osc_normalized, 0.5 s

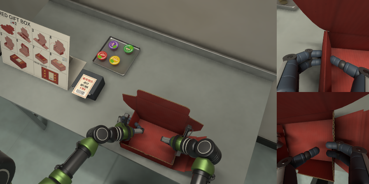R 462 -91 63, 15 24 -96, 7 -97 -23, 14, tips 0 -16 129, 12 15 131, -12 15 131. L 498 124 30, 70 2 -71, 3 -100 0, 16, tips 0 23 127, 12 -9 130, -12 -9 130. Base. Camera 145 -101 1147, 40 21 -89, 42 -91 -2

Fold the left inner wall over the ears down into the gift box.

[0.000, 0.000, 0.000, 0.000, 0.000, 0.000, 0.71, 0.000, 0.000, 0.000, 0.000, 0.000, 0.000, 0.000, 0.000, 0.000, -0.001, -0.001, 0.003, 0.000, 0.000, 0.000, 1.00, 0.000, -0.045, -0.034, 0.000, 0.037, -0.030, 0.000, 0.042, -0.028, 0.000, 0.000, 0.000]
